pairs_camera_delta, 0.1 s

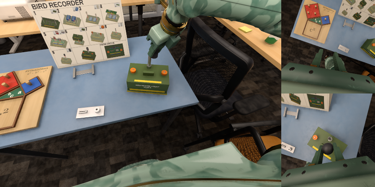R 54 -164 435, -25 24 94, 77 -54 34, 31. L -384 -29 154, -13 25 96, 94 -29 20, 34. Base. Camera 471, 0 -54 -84

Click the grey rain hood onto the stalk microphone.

R: position x=-3 y=-5 z=+6 grip=-12 | L: position x=+0 y=+0 z=+0 | base forward=+0 left=+0 turn_left=+0.0
